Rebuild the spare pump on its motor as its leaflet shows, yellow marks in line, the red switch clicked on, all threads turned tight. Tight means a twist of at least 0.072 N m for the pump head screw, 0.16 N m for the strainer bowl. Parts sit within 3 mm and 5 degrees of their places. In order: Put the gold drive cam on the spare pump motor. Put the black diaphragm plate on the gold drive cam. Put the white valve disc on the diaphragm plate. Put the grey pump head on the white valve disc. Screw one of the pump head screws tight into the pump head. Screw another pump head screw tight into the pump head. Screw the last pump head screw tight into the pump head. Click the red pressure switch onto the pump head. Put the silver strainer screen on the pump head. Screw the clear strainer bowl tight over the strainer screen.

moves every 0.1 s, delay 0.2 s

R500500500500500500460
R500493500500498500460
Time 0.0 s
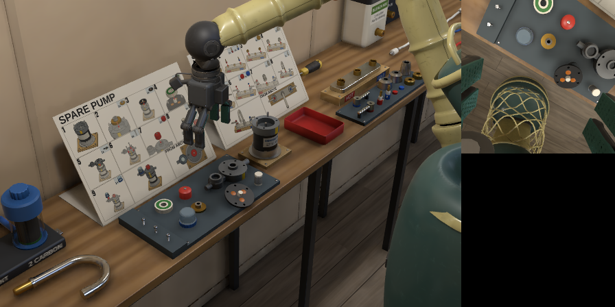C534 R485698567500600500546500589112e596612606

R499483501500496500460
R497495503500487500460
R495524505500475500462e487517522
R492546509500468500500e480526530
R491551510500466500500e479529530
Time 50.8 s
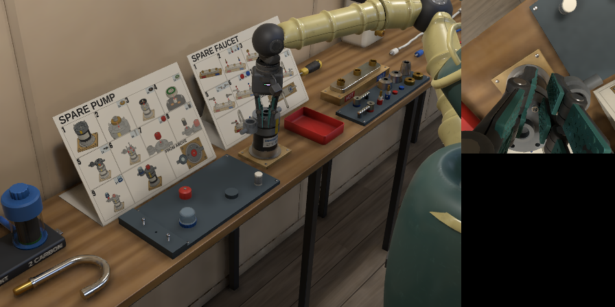C534 R522724631499600500400499503014e637663670

R491501494
R496501487500498500500
R502500490500488501500
R506500498500476500500
R508500502500463500500e508515508
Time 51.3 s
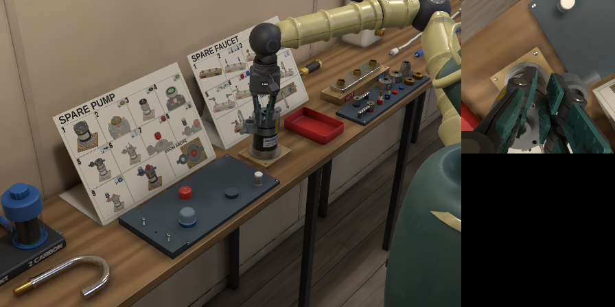C534 R521724631500600500400500503014e635662669

R508500503500455500500e508518509
R507501504500459500500e507514507
R504501502500468500500e505508504
R502501501500482500500e502505502
hold
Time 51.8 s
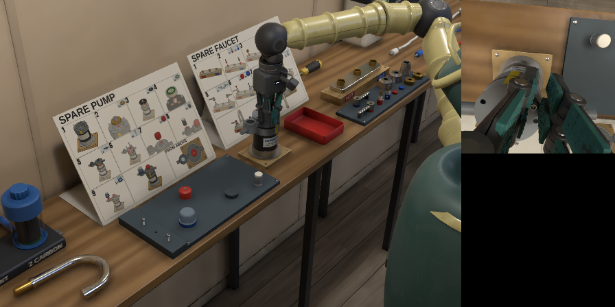C534 R525724631500600500422500437013e638669673

hold
hold
R500501500500501500487
hold
hold
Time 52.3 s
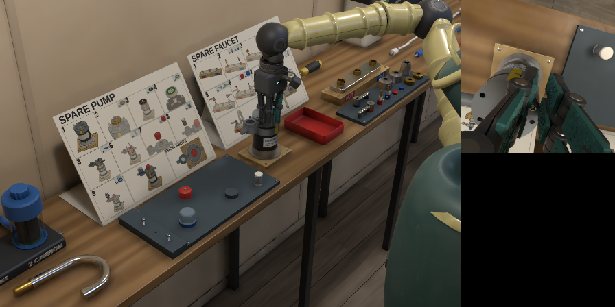C534 R525724631500600500429500429013e639670673

hold
hold
hold
R498501499500510500500
R497501498500520500500
R496501497500527500500
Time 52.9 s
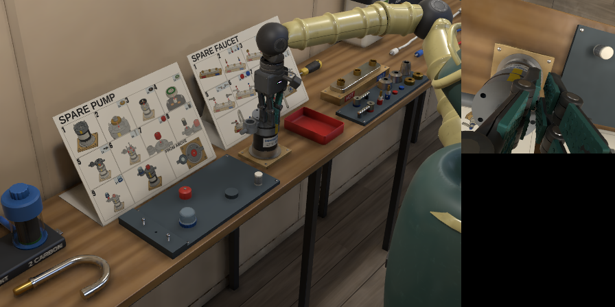C534 R525724631500600500428500431008e639670673

R495501498500531500500e496493497
R494501498500533500500e495493497
R494501499500534500500e496492496
R494501499500534500500e496490495
R494501500500533500500e497491496
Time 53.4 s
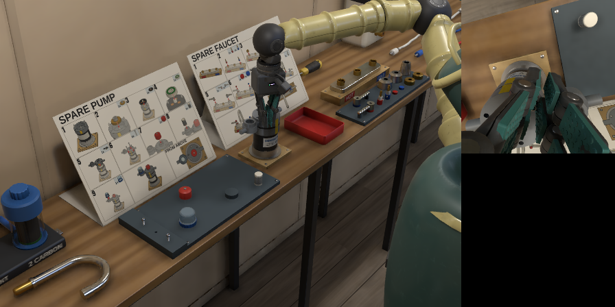C534 R523724630500600500403500477007e637666671

R495501500500528500500
R497501501500521501500
R498501501500511501500
R499501500500504500500
hold
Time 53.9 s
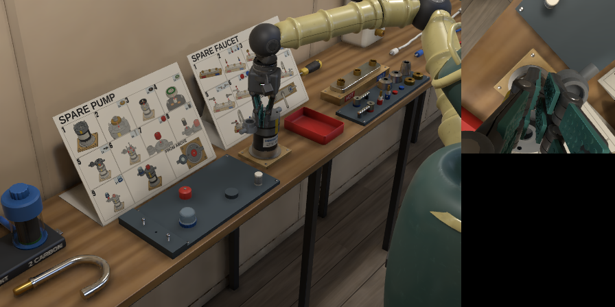C534 R521724630500600500403500524008e635661669

R500501500
R500501500500501500510
R500501500500501500508
R500501500
hold
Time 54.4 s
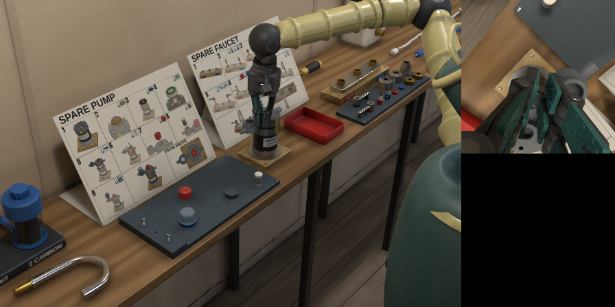C534 R521724630500600500403500526010e635661669

hold
R499500500
hold
hold
R501500500500493500500
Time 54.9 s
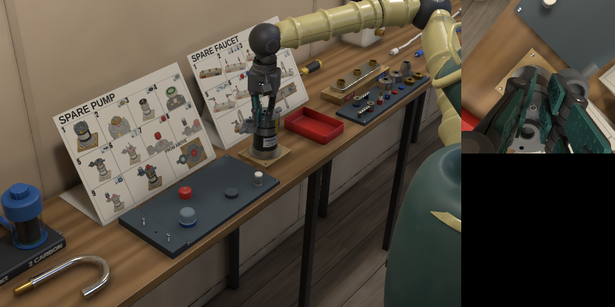C534 R521724630500600500403500526015e635661669

R502500500500485500500
R503500499500482500500
R503500499500481500500e503508504
R504500500500475500500
R505500501500469500500
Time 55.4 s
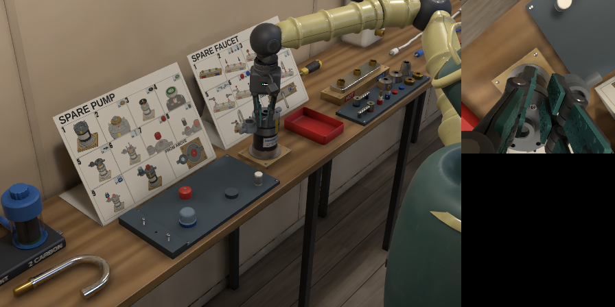C534 R522724630500600500400500505016e635662669

R505500501500463500500e505511506
R506500502500460500500e505514507
R505500502500465500500e504512506
R504501502500473500500
R502501501500485500500
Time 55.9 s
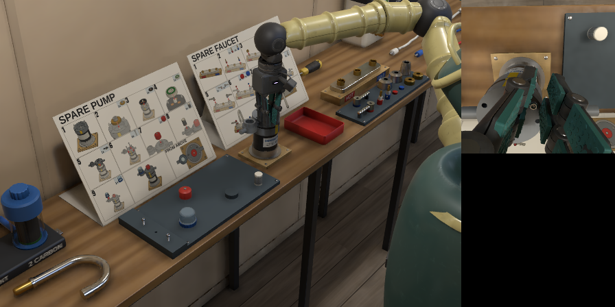C534 R525724631500600500417500444016e638668672

hold
hold
R499501500500501500485
hold
hold
